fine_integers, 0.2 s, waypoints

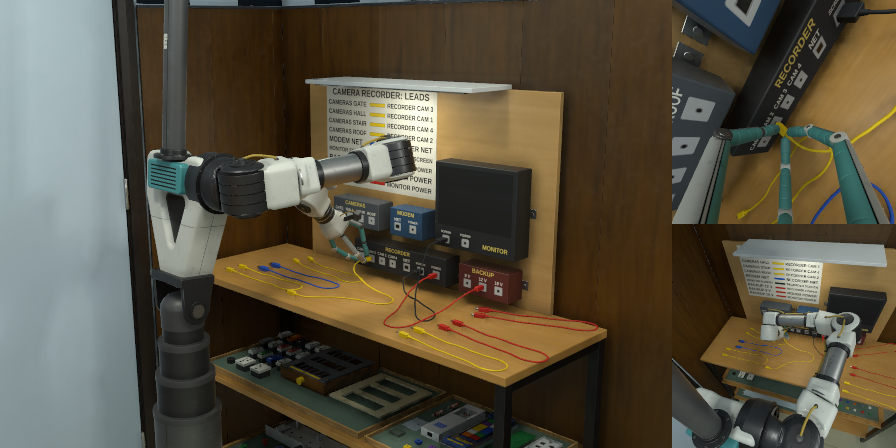R 654 48 66, 70 0 -71, -71 0 -70, 11, tips 0 -14 200, 7 8 199, -8 8 199. Base. Camera -1025 -1635 717, 66 71 -23, 73 -68 -1
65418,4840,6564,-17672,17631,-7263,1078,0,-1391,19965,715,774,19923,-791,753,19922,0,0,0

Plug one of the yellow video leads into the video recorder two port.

67129,4726,7190,-17609,17586,-7341,0,0,-1321,19963,-133,224,19631,6,163,19605,-6,6,0
